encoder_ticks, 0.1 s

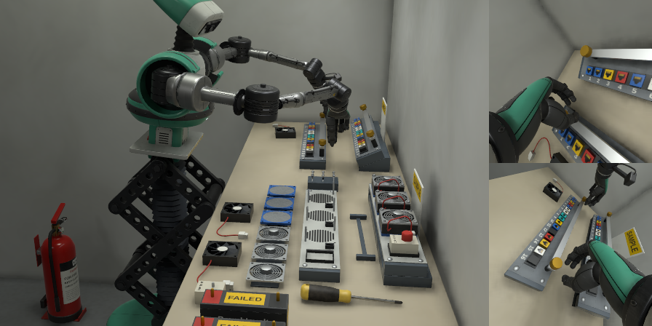R joints 90 21 -87 76 107 -59 -41, 527 55 948, 1 1 -100, 3 100 1, 21, tips 15 29 124, 24 65 125, 6 65 125, -10 40 66, -21 39 60. L joints 108 73 -110 103 54 -80 91, 523 439 948, 1 0 -100, -56 -83 0, 21, tips 15 -29 124, 24 -65 125, 7 -65 125, -10 -41 66, -21 -39 60. Torso joints 259. Base. Camera 480 -1926 1509, -12 94 -31, 99 12 -1
3074,2292,1056,2912,3270,1381,1584,21,15,29,124,24,65,125,6,65,125,-10,40,66,-21,39,60,3277,2879,802,3216,2660,1141,3087,21,15,-29,124,24,-65,125,7,-65,125,-10,-41,66,-21,-39,60,259,0,0,2048

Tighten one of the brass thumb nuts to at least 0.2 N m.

3057,2203,1096,2773,3344,1225,1316,38,15,21,124,24,73,125,6,73,125,-10,41,66,-21,39,60,3262,2811,814,3138,2706,1013,3269,38,15,-21,124,24,-73,125,7,-73,125,-10,-41,66,-21,-39,60,258,0,0,2048
